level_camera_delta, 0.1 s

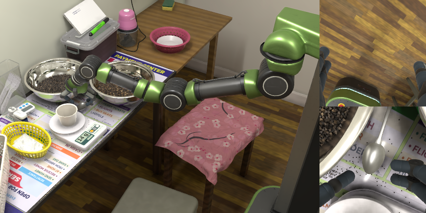R -324 1103 1380, 0 98 22, 100 0 0, 50, tips 0 -34 131, 12 33 132, -12 33 132. L 456 1320 375, -2 100 -2, -100 -2 8, 126, tips 0 75 145, 12 -74 147, -12 -74 147. Camera 1881, 1 63 78, 100 -1 0

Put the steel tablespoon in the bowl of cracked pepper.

R500520499498499500501t500500500i500500500m500500500 L500500500500500500500
